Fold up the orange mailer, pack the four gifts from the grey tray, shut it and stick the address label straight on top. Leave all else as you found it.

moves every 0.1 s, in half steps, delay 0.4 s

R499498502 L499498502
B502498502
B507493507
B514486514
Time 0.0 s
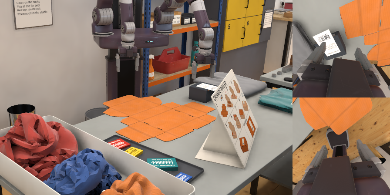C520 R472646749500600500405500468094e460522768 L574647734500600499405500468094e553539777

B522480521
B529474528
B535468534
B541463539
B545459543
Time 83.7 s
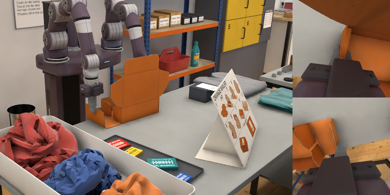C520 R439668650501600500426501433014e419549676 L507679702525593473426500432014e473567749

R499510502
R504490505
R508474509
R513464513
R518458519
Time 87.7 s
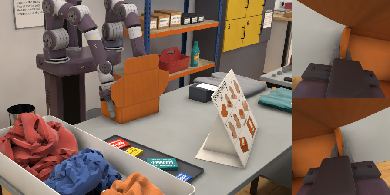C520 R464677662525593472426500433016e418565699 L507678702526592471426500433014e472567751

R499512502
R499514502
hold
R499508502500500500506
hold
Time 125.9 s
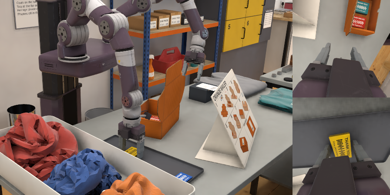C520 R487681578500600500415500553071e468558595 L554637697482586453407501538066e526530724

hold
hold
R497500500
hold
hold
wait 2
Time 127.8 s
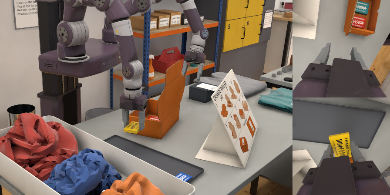C520 R491655590507600494402508520054e462533612 L554637697482586453407500538066e526530724

R534504620500410513500e533512563
R533508618499410517500e539518560
R529526603501420518500e543536556 Le502502501
R522546583501436516500
R512568547501462508500
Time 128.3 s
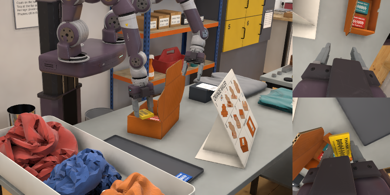C520 R500654621512599497420508441054e467533629 L554637697482586453407501538066e526530724

R502580517
R499572502
R498554499
R498534499
R497520500
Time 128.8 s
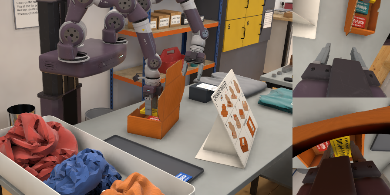C520 R507666641499600499462499407054e478547640 L555638697482586453407501537066e526530724

R497510500
hold
hold
R498500499500500500511
hold
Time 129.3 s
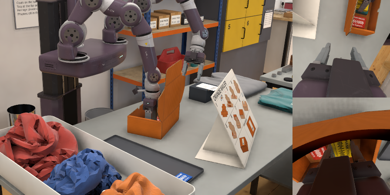C520 R507677641500600499462499407054e481554640 L554638697482586453407501537066e526530724

R498496499
R497478500
R496454499
R497424498
R495406491502504501500
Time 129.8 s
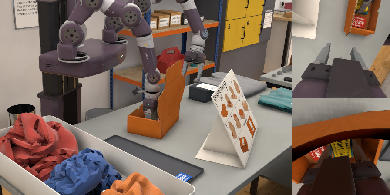C520 R507677641500600500462500407065e481554640 L555638697482586453407501538066e526530724

R481422455502524501500
R469452416500546500500
R460478391499558502500
R456490383499564502500
R456496380499566502500
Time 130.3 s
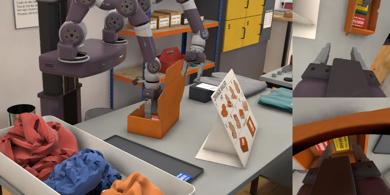C520 R506661639501600500460500408065e474539637 L554637697481586453407500538066e526530724

R459498380499566502500
R471498377499566502500
R489496376497566500500
R514498377497566500500
R536498381499562502500
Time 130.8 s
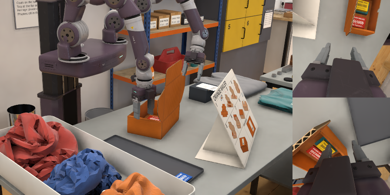C520 R496656611500600501418501443065e468535618 L555638697482586453407501538066e526530724

R554498387499558502500
R564498393497554500500
R568500396497554500500
R569500397497554500500
R569500397496552499500
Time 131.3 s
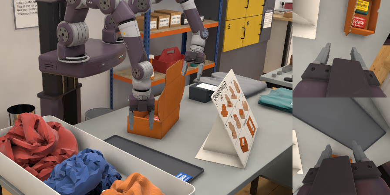C520 R497656582500600502400500493065e467539603 L554637697482586453407501537066e526530724

R567506400497550498500
R556532414498542499500e532596452
R541560436498532499500e529604462 Le503502500
R521568466497518498500e516588479 Le502502501
R506558489e506560492 Le501502498
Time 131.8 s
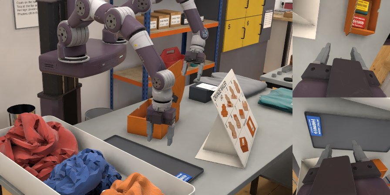C520 R517656552499600501411499545065e477559587 L554637696482587453407501537066e526530724

R500532500497502498500e503530500
Re500512500
hold
hold
R494514501
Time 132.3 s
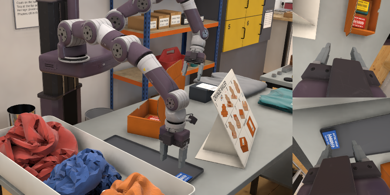C520 R524670540499600501421499561065e481577582 L554637696482587453407501537066e526530724

R489528501500498500500e501518496 Le503502500
R488532503
R490526503
R493518502498498499500
R497512500
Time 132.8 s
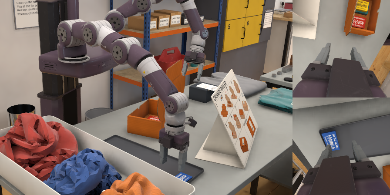C520 R524671540500600500421500562065e481578582 L554637696482586453407501538066e526530724

R499508502
R499506502
hold
hold
hold
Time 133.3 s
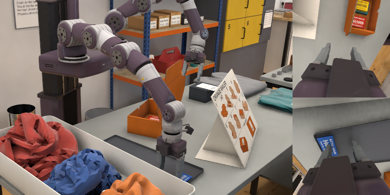C520 R523679541500600500420500560065e481583581 L554637696482586453407501538066e526530724

R498500503
R498502503
R496502502
hold
hold
R495504504
